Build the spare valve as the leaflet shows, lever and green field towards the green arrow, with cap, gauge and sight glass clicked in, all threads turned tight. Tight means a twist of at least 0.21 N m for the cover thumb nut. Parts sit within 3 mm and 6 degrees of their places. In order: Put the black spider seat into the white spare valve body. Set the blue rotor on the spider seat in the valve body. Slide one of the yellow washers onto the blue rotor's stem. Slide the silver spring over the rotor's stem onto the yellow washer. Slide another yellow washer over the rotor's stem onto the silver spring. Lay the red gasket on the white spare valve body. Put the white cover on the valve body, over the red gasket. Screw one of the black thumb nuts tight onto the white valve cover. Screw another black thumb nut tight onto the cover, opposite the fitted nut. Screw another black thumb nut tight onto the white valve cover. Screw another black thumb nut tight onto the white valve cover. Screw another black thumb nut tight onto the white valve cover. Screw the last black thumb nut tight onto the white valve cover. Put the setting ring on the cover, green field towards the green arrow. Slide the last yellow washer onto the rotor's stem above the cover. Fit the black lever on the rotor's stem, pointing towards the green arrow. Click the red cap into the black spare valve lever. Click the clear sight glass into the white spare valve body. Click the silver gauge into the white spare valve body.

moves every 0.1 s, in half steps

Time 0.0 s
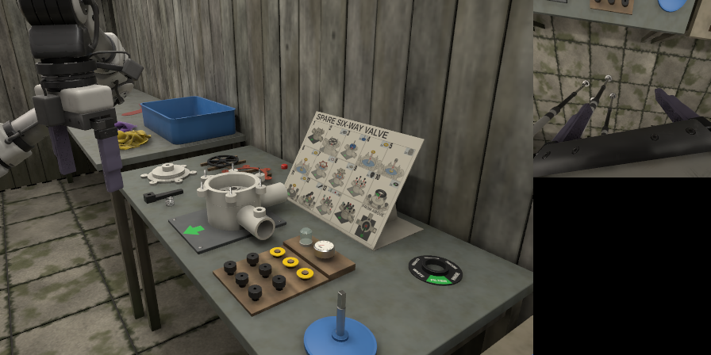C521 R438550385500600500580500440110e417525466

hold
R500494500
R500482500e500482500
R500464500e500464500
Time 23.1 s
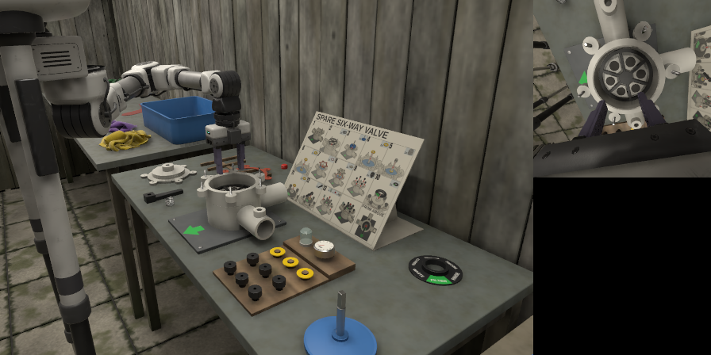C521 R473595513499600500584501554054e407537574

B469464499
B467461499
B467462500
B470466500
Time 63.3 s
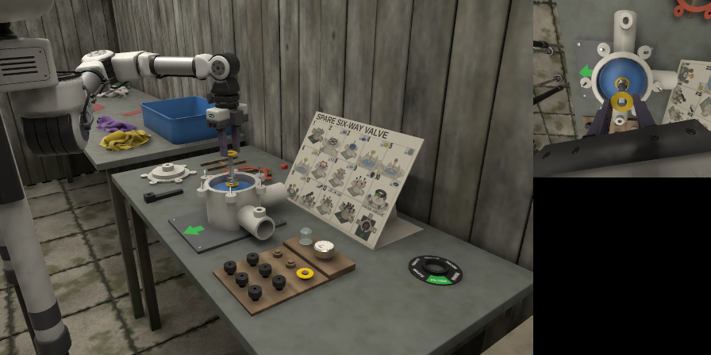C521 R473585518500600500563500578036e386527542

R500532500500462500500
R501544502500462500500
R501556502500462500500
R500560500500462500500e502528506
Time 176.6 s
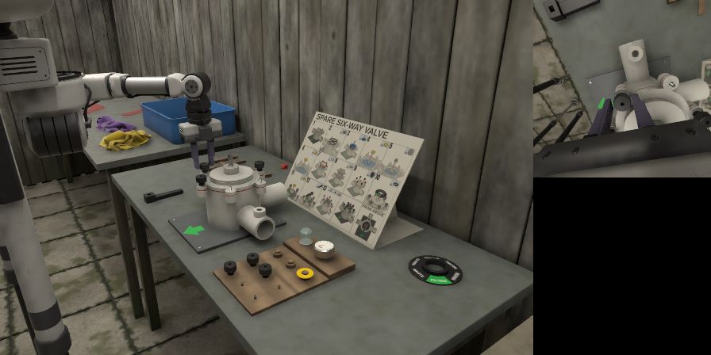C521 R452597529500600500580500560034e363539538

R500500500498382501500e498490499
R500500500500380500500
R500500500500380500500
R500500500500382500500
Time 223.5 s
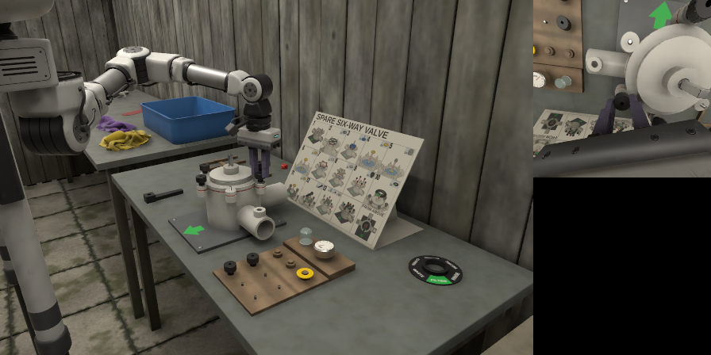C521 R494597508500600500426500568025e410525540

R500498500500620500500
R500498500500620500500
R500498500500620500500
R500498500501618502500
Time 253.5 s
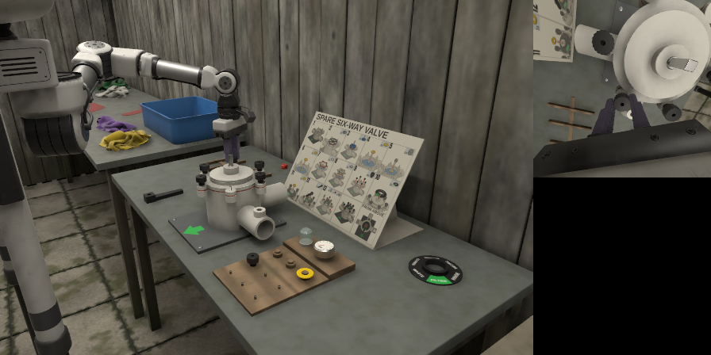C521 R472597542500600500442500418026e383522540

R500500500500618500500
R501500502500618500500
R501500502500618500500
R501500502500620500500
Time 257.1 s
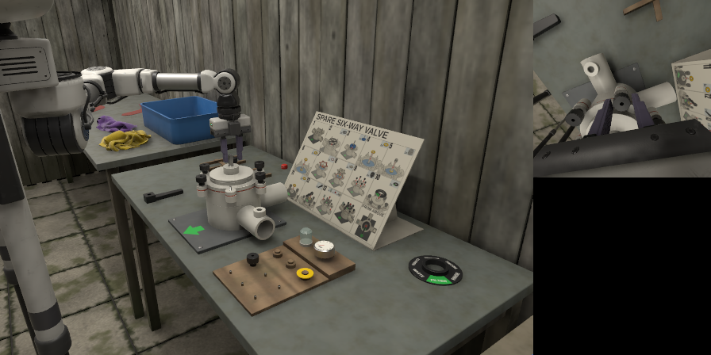C521 R472597542500600500591499542034e382537543

R500500500498382501500
R500500500498380501500
R500500500500380500500
R500500500500382500500e498492499
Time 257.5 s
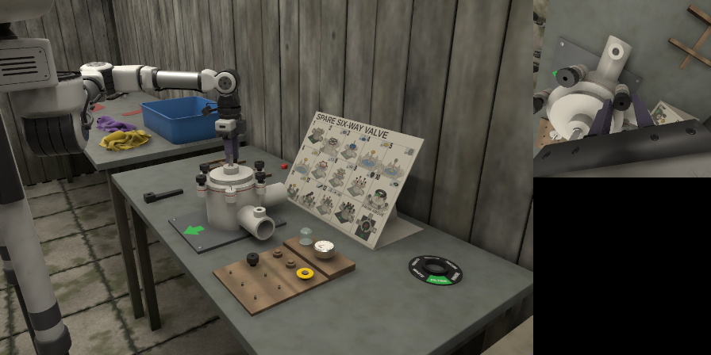C521 R472597542500600500520500598034e382534542

R500500500500382500500
R500500500500380500500
R500498500500380500500
R500500500500382500500
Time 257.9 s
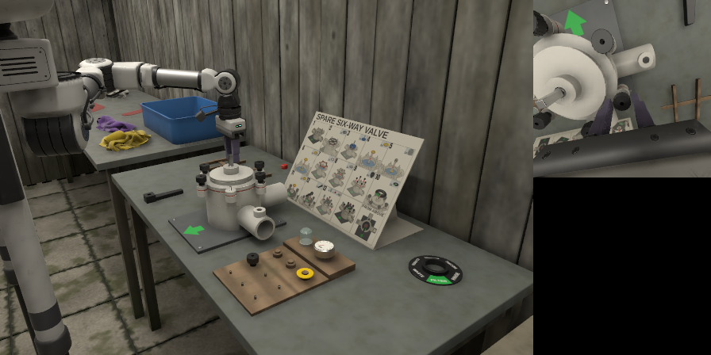C521 R472597542500600500441500581034e382531542

R500500500500382500500
R500500500500382500500e501486498
R500500500500380500500
R500500500500380500500
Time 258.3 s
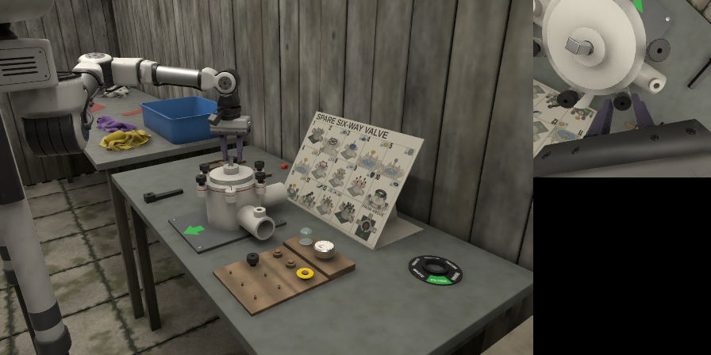C521 R472597542500600500401500510034e382528541

R500500500500382500500
R500500500500382500500
R500500500500382500482e501482496
R500500500500380500500
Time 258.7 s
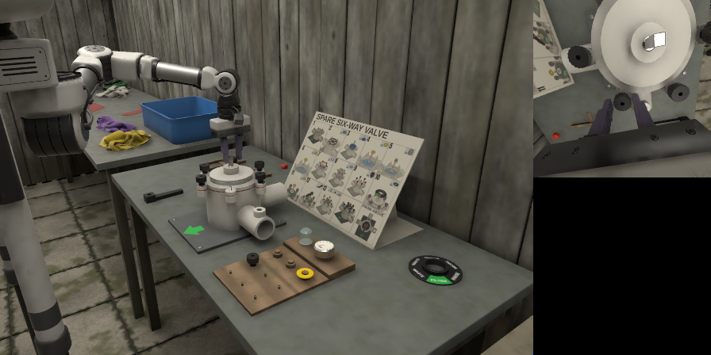C521 R472597542500600500419500441034e383523540

R500500500500388500500
R500500500500428500500
R500498500499470498500
hold
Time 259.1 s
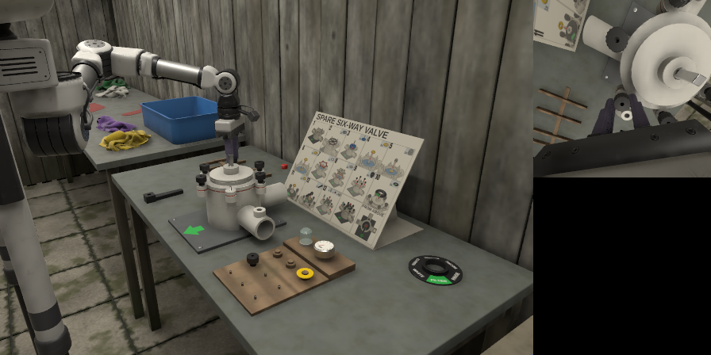C521 R472597542500600500470500405026e383520539

R500500500500500500500
hold
hold
R500500500500546500500
R500500500500594500500
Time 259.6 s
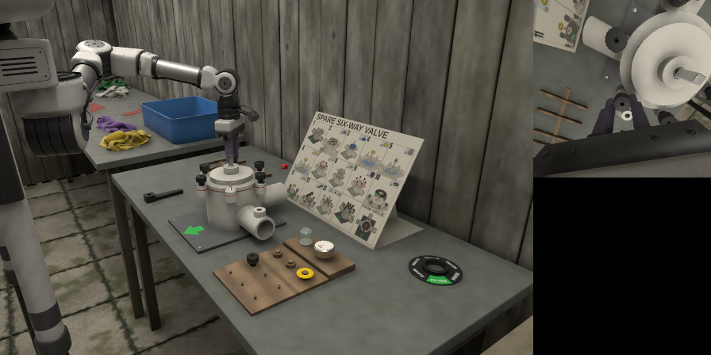C521 R472597542500600500460500408026e383521540

R500500500500618500500
R500500500500618500500
R501500502500618500500
R501500502500620500500
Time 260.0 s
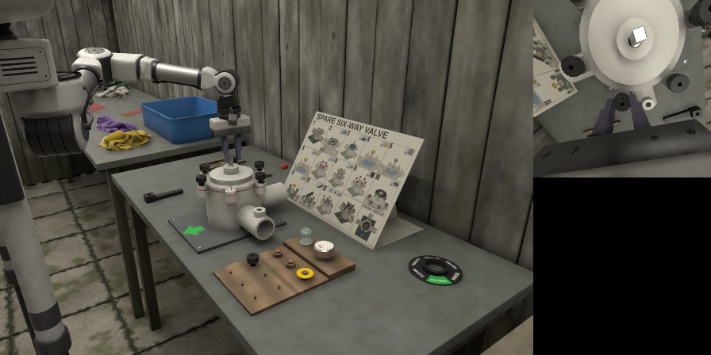C521 R472597542500600500406500467026e382525541

R501500502500620500500
R501498502500618500500
R501498502502618499500
R501498502502620499500e499524504
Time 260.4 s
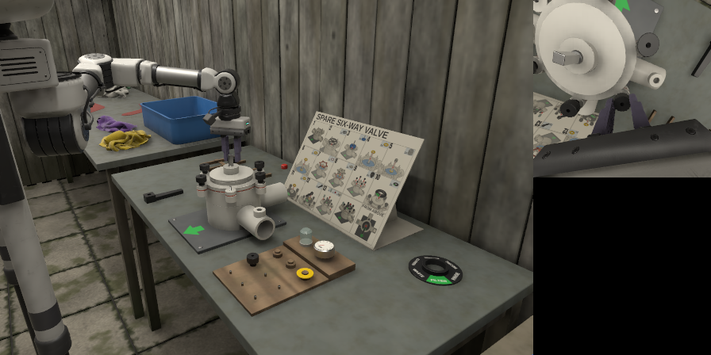C521 R472597542500600500412500548026e382529542

R502498501502620499500
R502498501500618500500
R502498501500618500500
R502498501500620500500
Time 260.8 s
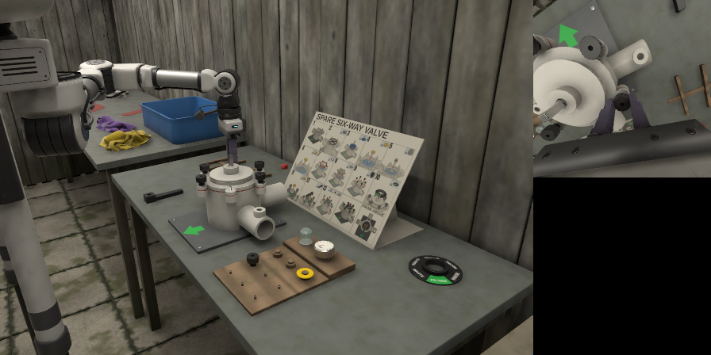C521 R472597542500600500467500594026e382533542

R502498501501620498500
R502498501501620498500
R502498499500618500500
R502498499500618500500
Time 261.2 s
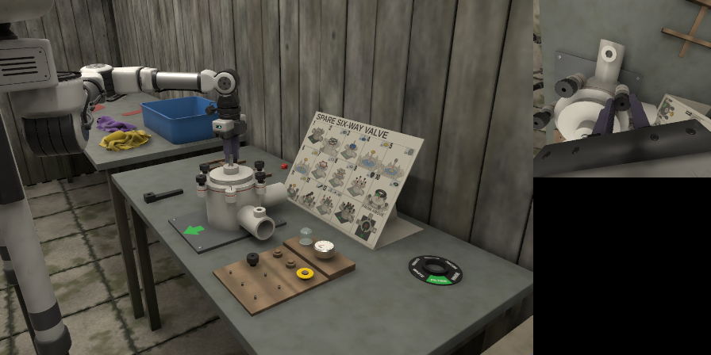C521 R472597542500600500557500582026e382536543

R502498499500620500500
R502498499499620498500
R502498499499620498500
R502498499500618500500
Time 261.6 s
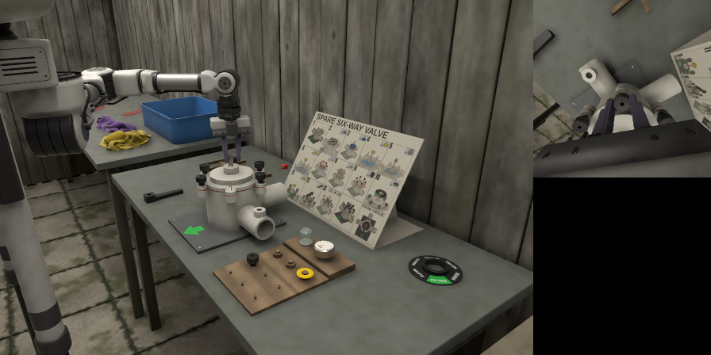C521 R472597542500600500599500513026e382538543

R500498500502618499500
R500498500501620498500
R500498500500620500500
R500498500500620500510
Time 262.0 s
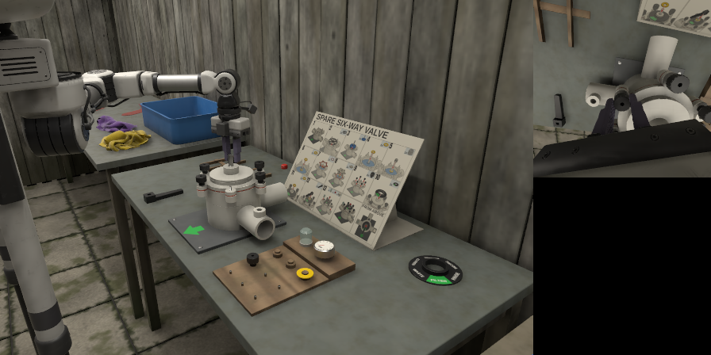C521 R472597542500600500583500444026e382540543

R500498500500618500508
R500498500500604500500
R500498500499526498500
R500500500500442500500e498506501
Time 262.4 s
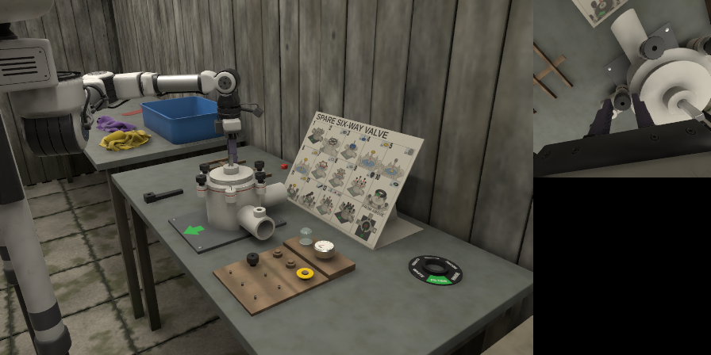C521 R472597542500600500522500403034e382541543

R500500500500392500500
R500500500500382500500
R500502500500380500500
R500500500500380500500
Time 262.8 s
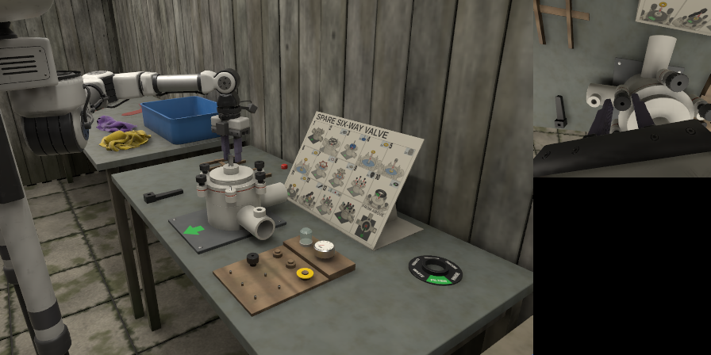C521 R472597542500600500587500451034e382540543

R500500500498380501500
R500500500498382501500
R500500500500382500500
R500500500500382500500
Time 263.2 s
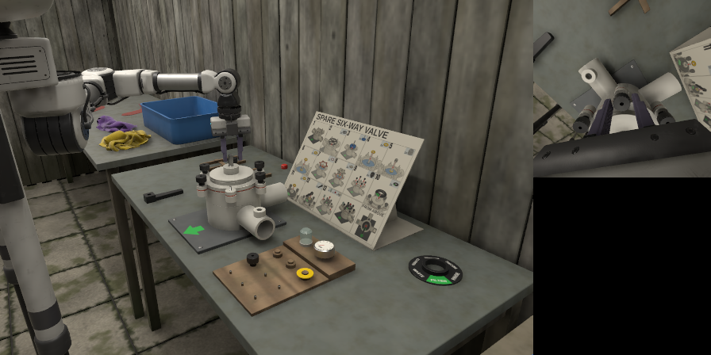C521 R472597542500600500595500531034e382538543

R499500498500380500500
R500500500500380500500
R500500500500382500500e498492499
R500500500500382500500
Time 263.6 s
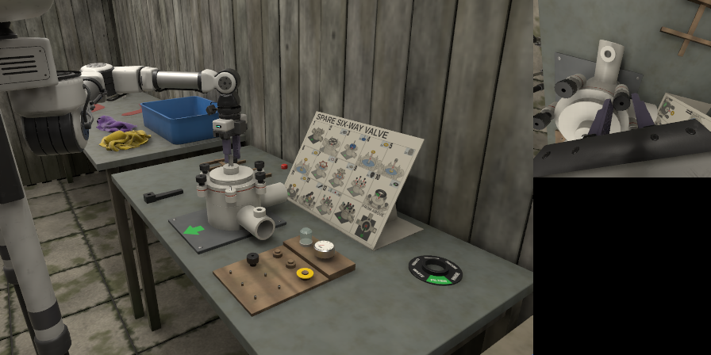C521 R472597542500600500550500587034e382535543

R500500500500380500500
R500498500500380500500
R500500500500382500500
R500500500500382500500e499490498
